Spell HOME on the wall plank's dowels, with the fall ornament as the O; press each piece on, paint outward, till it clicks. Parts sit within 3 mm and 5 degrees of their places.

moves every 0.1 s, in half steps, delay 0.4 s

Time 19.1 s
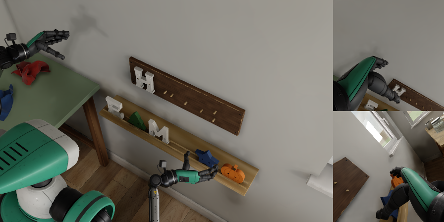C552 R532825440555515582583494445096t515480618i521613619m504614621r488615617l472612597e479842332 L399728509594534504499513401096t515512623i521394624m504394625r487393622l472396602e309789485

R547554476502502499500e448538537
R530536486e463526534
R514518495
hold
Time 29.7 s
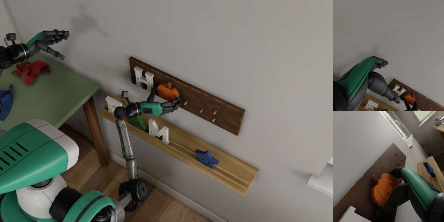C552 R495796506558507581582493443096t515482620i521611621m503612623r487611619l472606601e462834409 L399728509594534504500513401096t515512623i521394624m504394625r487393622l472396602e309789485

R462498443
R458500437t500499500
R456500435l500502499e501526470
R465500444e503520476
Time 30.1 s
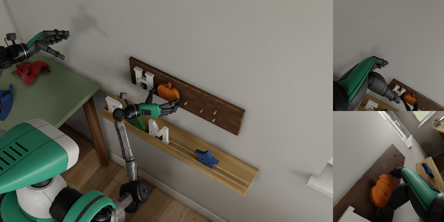C552 R493796503558507581582493443096t515483620i521611621m504612623r487611619l472609599e463835408 L399728509594534504500513401096t515512623i521394624m504394625r487393622l472396602e309789485

R474500460e500514483
R485500476
R493498490
hold
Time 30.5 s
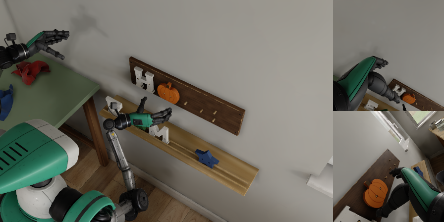C552 R484796490557507582582493443096t515483620i521611621m504611623r487611619l472608600e463841402 L399728509594534504500513401096t515512623i521394624m504394625r487393622l472396602e309789485

hold
hold
B500497500
B500490500
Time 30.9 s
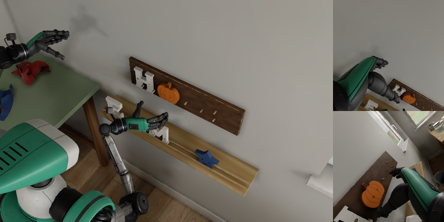C552 R481796486557507582582493443096t515482620i521611621m504611623r487611619l472609599e463843399 L399728509594534504500513401096t515512623i521394624m504394625r487393622l472396602e309789485

B500479500
B500467500
B500457500
B500448500
B500442500
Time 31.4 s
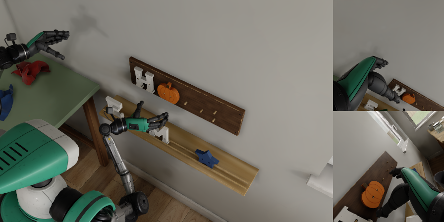C552 R482796485558507581582493443096t515482620i521611621m504611623r487611619l472609599e464843398 L399728509594534504500513401096t515512623i521394624m504394625r487393622l472396602e311789484

B500437500
B500435500
B499434500
B499435500
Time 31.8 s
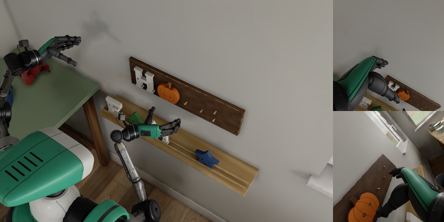C552 R497796476558507581582493443096t515482620i521611621m504611623r487611619l472609599e478843389 L414728499594534504499513401096t515512623i521394624m504394625r487393622l472396602e325789474

B500438500
B500443500
B500451499
B500460499
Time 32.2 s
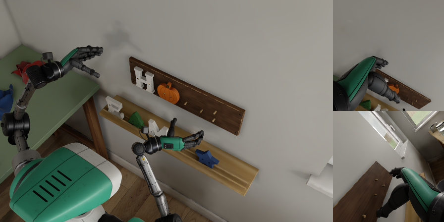C552 R517796462558507581582493443096t515482620i521611621m504611623r487611619l472609599e501843374 L434728485594534504500513401096t515512623i521394624m504394625r487393622l472396602e348789459

B500470500
B500481500
B500492500
hold
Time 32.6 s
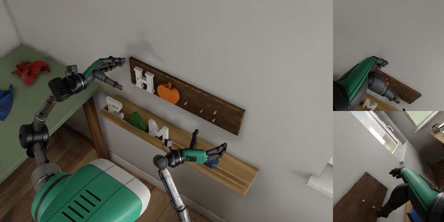C552 R541796446558507581582493443096t515482620i521611621m504611623r487611619l472609599e521843360 L458728469594534504499513401096t515512623i521394624m504394625r487393622l472396602e368789446

hold
hold
hold
hold
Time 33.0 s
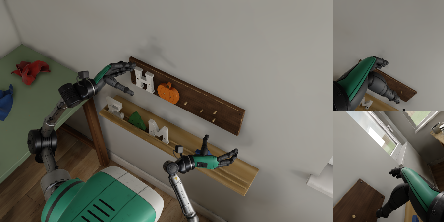C552 R549796441558507581582493443096t515482620i521611621m504611623r487611619l472609599e529843355 L466728464594534504499513401096t515512623i521394624m504394625r487393622l472396602e376789441

hold
hold
hold
Lt500503499i500496498m500498499
